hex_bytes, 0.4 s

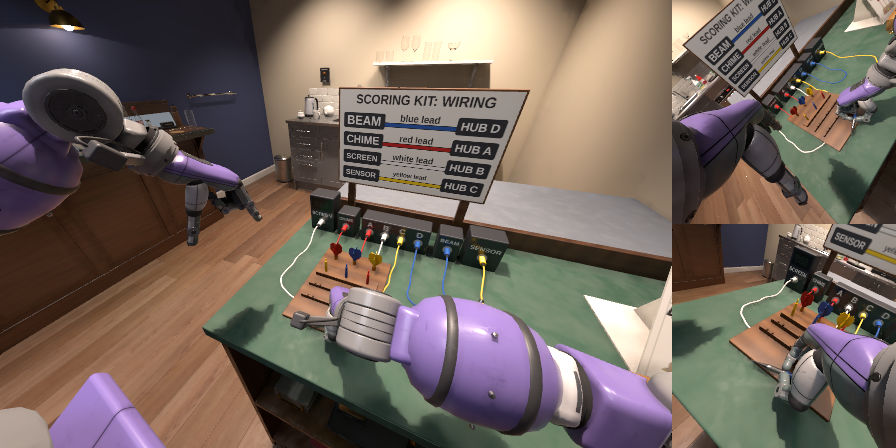R -15 432 274, -27 96 3, 11 0 99, 0, tips 18 36 106, 19 54 107, 7 44 67, -10 41 59. L -192 221 335, -1 100 0, -74 0 -67, 70, tips 15 12 123, 15 -102 125, 6 -43 74, -10 -40 66. Base. Head 30 33. Camera 438, 0 54 84, 100 0 0

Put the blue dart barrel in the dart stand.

8487FD6FA800800800FFF800800800800800800800800800800800800800800800800800800453800800800800800800800800800800800800800800800800800
